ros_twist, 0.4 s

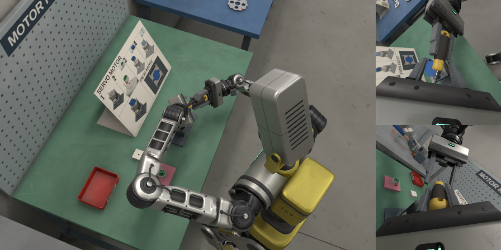R 444 -66 238, 28 96 7, 41 -18 89, 33. L 451 -33 245, 22 -67 -71, -81 28 -52, 56. Base. Camera -2 580 1442, 29 -40 -87, -77 -64 4

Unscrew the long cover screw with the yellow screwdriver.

right_twist: {linear: {x: 0.027, y: 0.008, z: 0.043}, angular: {x: -0.20, y: 0.43, z: 0.08}}
right_gripper: {position: 0.023}
left_twist: {linear: {x: -0.032, y: 0.094, z: 0.096}, angular: {x: -0.44, y: 0.42, z: 0.13}}
left_gripper: {position: 0.069}
cmd_vel: {linear: {x: 0.000, y: 0.000}, angular: {z: 0.000}}
